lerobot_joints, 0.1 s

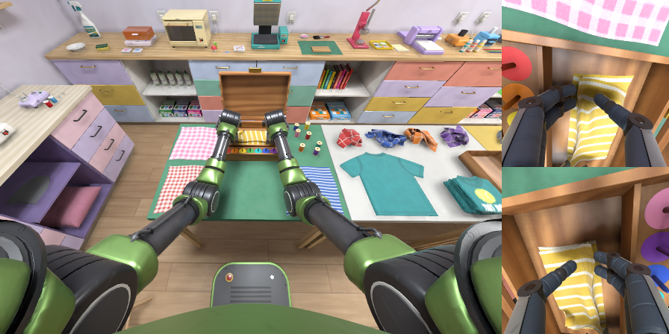R joints -12 39 66 -12 -58 -163, 777 -103 846, 14 0 -99, -99 5 -14, 24, tips 0 -21 145, 12 20 147, -12 20 147. L joints -13 39 65 -13 -58 -163, 776 86 847, 14 0 -99, 99 3 14, 25, tips 0 21 146, 12 -22 147, -12 -20 147. Torso joints 538. Base. Head 0 55. Camera 108 0 1533, 57 0 -82, 0 -100 0
{"right_j1.pos": -11.6, "right_j2.pos": 38.7, "right_j3.pos": 65.7, "right_j4.pos": -12.4, "right_j5.pos": -57.7, "right_j6.pos": -163.1, "right_grip.pos": 19, "right_thumb_x.pos": 0.0, "right_thumb_y.pos": -21.3, "right_thumb_z.pos": 145.5, "right_index_x.pos": 11.5, "right_index_y.pos": 20.4, "right_index_z.pos": 147.3, "right_middle_x.pos": -11.5, "right_middle_y.pos": 20.0, "right_middle_z.pos": 146.7, "left_j1.pos": -13.1, "left_j2.pos": 39.1, "left_j3.pos": 65.1, "left_j4.pos": -13.0, "left_j5.pos": -57.7, "left_j6.pos": -162.6, "left_grip.pos": 20, "left_thumb_x.pos": 0.0, "left_thumb_y.pos": 21.2, "left_thumb_z.pos": 145.7, "left_index_x.pos": 11.5, "left_index_y.pos": -21.6, "left_index_z.pos": 147.0, "left_middle_x.pos": -11.5, "left_middle_y.pos": -20.0, "left_middle_z.pos": 146.7, "t1.pos": 538.2, "forward.pos": 0.0, "left.pos": 0.0, "turn_left.pos": 0.0, "pan.pos": -0.1, "tilt.pos": 55.1}

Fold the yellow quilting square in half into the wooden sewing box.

{"right_j1.pos": -11.5, "right_j2.pos": 39.0, "right_j3.pos": 68.1, "right_j4.pos": -12.0, "right_j5.pos": -60.4, "right_j6.pos": -163.9, "right_grip.pos": 19, "right_thumb_x.pos": 0.0, "right_thumb_y.pos": -21.2, "right_thumb_z.pos": 145.4, "right_index_x.pos": 11.5, "right_index_y.pos": 19.4, "right_index_z.pos": 147.1, "right_middle_x.pos": -11.5, "right_middle_y.pos": 20.7, "right_middle_z.pos": 147.1, "left_j1.pos": -13.0, "left_j2.pos": 39.5, "left_j3.pos": 67.6, "left_j4.pos": -12.6, "left_j5.pos": -60.4, "left_j6.pos": -163.3, "left_grip.pos": 19, "left_thumb_x.pos": 0.0, "left_thumb_y.pos": 21.1, "left_thumb_z.pos": 145.7, "left_index_x.pos": 11.5, "left_index_y.pos": -20.6, "left_index_z.pos": 147.0, "left_middle_x.pos": -11.5, "left_middle_y.pos": -20.3, "left_middle_z.pos": 147.2, "t1.pos": 538.2, "forward.pos": 0.0, "left.pos": 0.0, "turn_left.pos": 0.0, "pan.pos": -0.1, "tilt.pos": 55.0}
